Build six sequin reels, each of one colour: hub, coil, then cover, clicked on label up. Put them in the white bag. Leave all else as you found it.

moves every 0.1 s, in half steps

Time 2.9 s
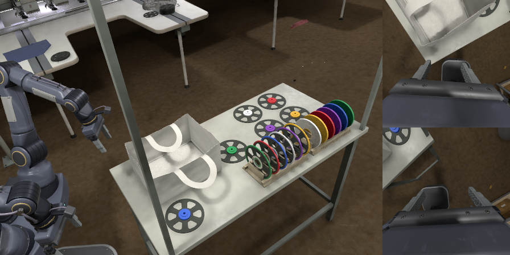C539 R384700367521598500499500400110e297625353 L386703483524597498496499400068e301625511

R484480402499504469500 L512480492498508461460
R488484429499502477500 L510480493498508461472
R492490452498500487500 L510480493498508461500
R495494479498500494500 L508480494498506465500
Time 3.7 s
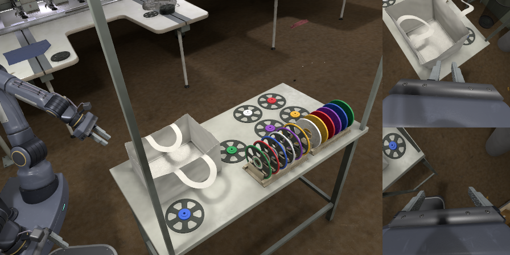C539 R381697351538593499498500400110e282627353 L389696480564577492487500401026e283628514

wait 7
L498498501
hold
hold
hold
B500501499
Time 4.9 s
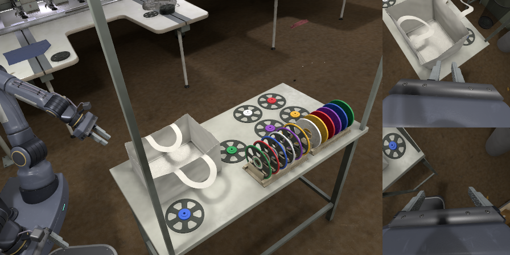C539 R381697351538593499498500400110e282627353 L389696480564577492487500401026e283628514

B498505495
R498498501 B496511489
B494517483
B492522478
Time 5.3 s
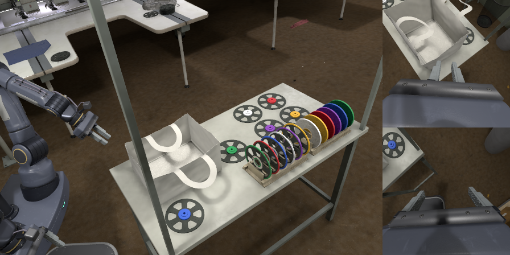C539 R377697352538593498494500400110e279627357 L389696481563577490484500401026e284628518

B490528473
B488534467
B486539461
B485543457
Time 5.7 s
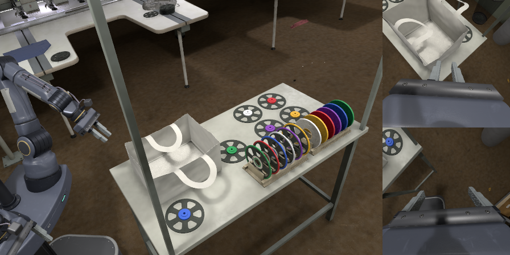C539 R365697357537593495486500401110e267627372 L389696485562577484476500403026e287628532

B484548453
B483552449
B481557443
B480560440
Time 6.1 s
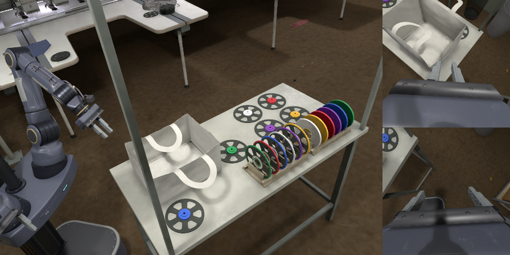C539 R343697370536593488469500405110e251627396 L388696491559577474459500409026e295628552

B479563438
B479566435
B478570432
B478571430
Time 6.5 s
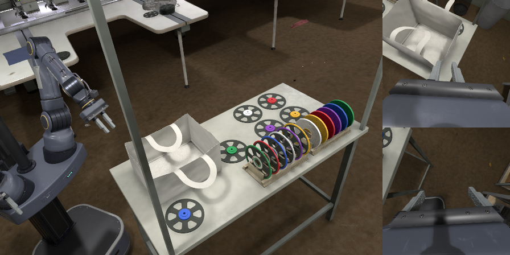C539 R322697388533593482452500412110e237627431 L389696499553577463443500418026e309628575

B477572429
B477574427
B477573428
B476575426
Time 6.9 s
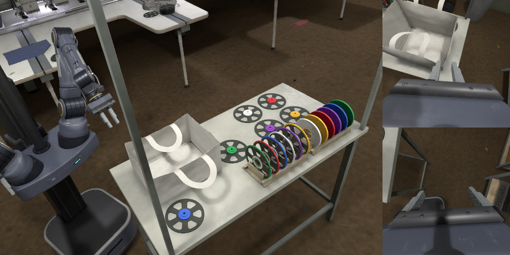C539 R305697408529593476437500423110e229627471 L392696505545577454429500430026e330628598

B477574428
B477572430
B478571431
B478569432
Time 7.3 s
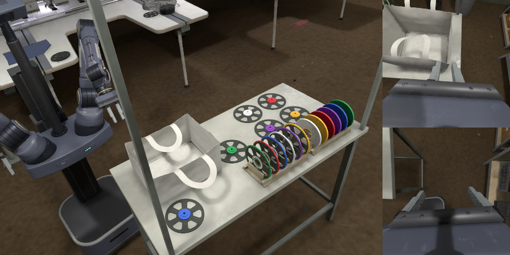C539 R290697439523593470420500439110e230627513 L397696513533577445415500448026e354628616

B479565436
B480562438
B481559442
B482556445
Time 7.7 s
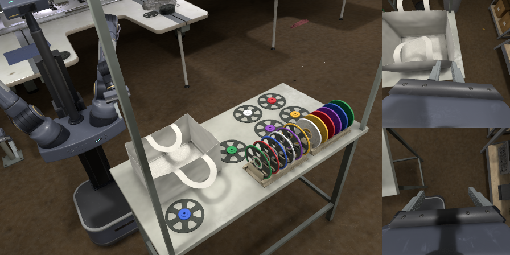C539 R284697464517593466411500454110e238627548 L401696518523577440407500464026e378628627

B482552448
B484548452
B486542458
B487538463
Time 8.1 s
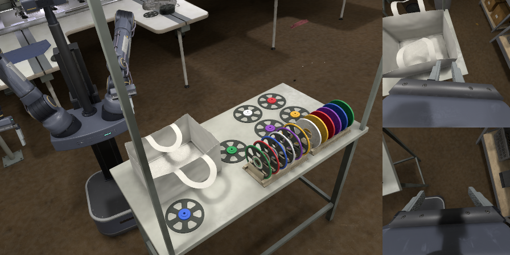C539 R282697483512593464406500467110e248627574 L406696521515577437403500477026e398628632

B488533468
B490527474
B492521478
B494515484
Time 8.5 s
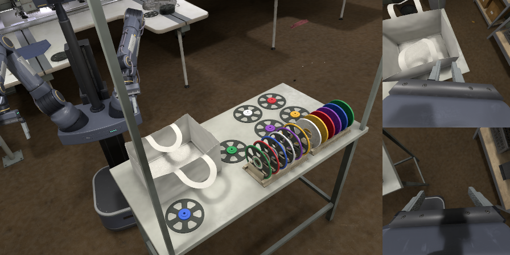C539 R282697493510593464404500473110e255627588 L408696523510577437401500483026e410628634

B497510490
hold
B502506503
B505514511
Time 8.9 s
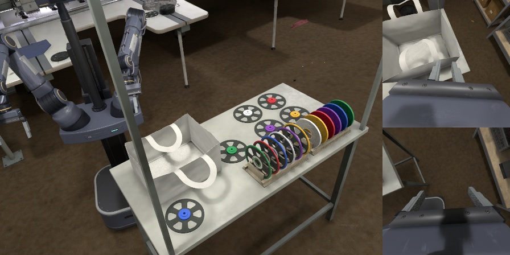C539 R283697495510593464403500474110e258627591 L410696523510577437401500484026e413628634

B510525520
B514535527
B517544534
B520553541
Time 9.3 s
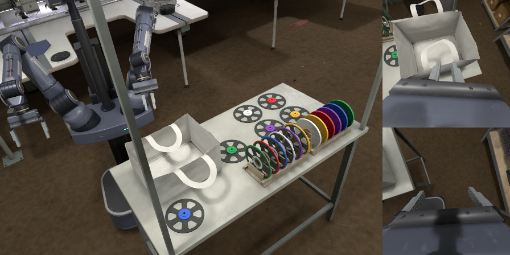C539 R310697490513593465406500466110e274627584 L434696529515577438403500476026e425628639

B521558545
B523562548
B524565551
B524566552
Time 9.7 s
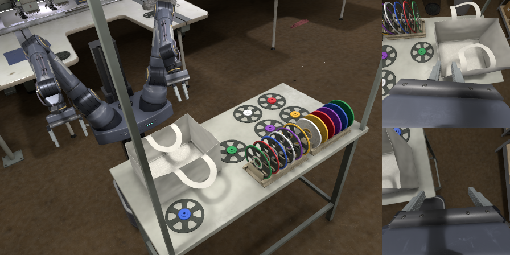C539 R355697486517593467412500453110e305627575 L472696542524577440407500463026e448628650

B523564550
B523563549
B521558545
B518550538
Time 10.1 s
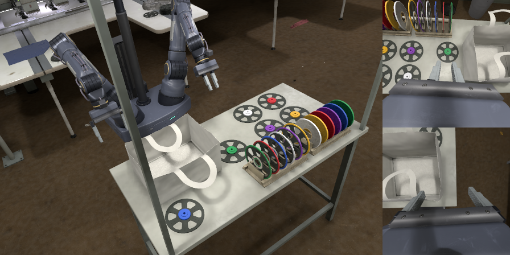C539 R399697490521593469419499442110e337627570 L507696561531577444413500451026e468628665

B516543533
B513534527
B509523519
B505512510
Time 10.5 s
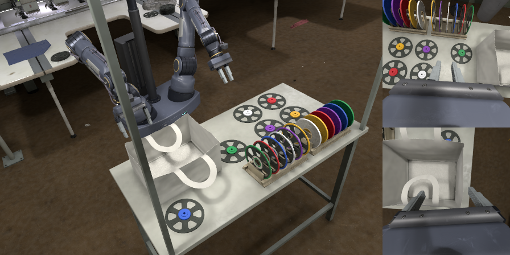C539 R420697494523593471423499436110e356627570 L523696572535577446416499445026e479628674

hold
hold
hold
hold
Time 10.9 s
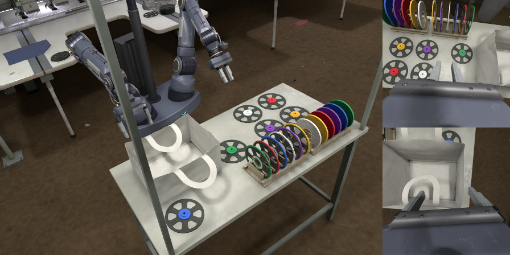C539 R420697494524593471423500436110e357627570 L523696572536577447417500444026e480628675

hold
L500500500
L506500494
L513500484499502498500
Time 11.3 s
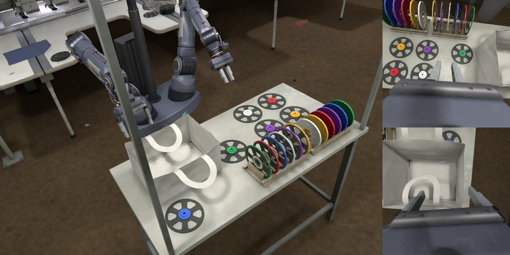C539 R420697494524593471423500436110e357627570 L524696571536577446417500445026e480628674

L525502469496504498500
L536506457493506497500
L548508446491508494500
L560514438490508492500
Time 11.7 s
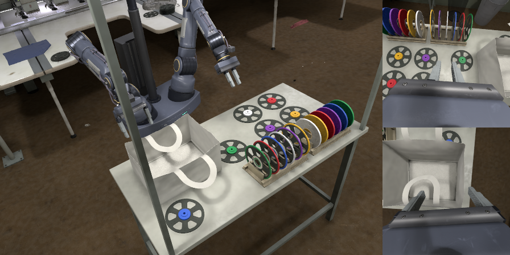C539 R421697494524593471423500436110e357627570 L532698562535573441414500449026e485626666

L571520433488508493500
L581530431486508493500e565506425
L589538435484506491500e577518429
L598548441484504491500
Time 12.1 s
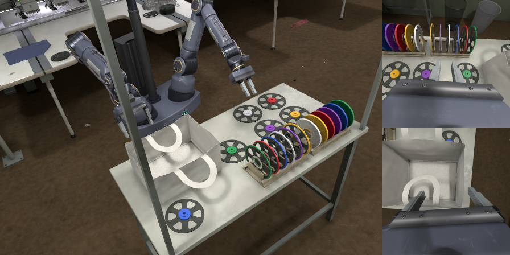C539 R421697494524593471423500436110e357627570 L550705547536565433412500453026e498627650

L602554448482504491500
L606560460481502489500
L607566473481498489500
L601566485481496489500e586566466
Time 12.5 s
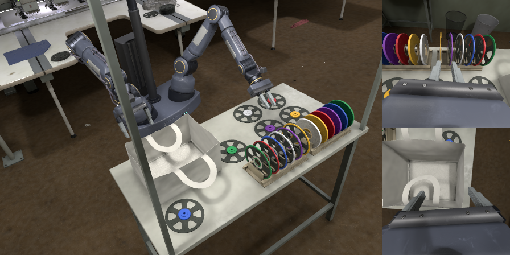C539 R421697493524593471423500436110e357627570 L569716539538555426411500454026e517637638

L594564497481494489500e580570480
L585560508482492488500e569570487
L574558513485492488500e558566492
L560550517489492491500e547558498
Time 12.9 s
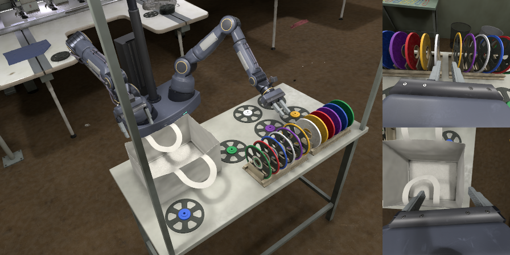C539 R421697494524593471423500436110e357627570 L587730539546543422414500450026e531651635

L546536517491494494500e534544501
L531526513494494494500e524532500
L516514509e513518498
hold
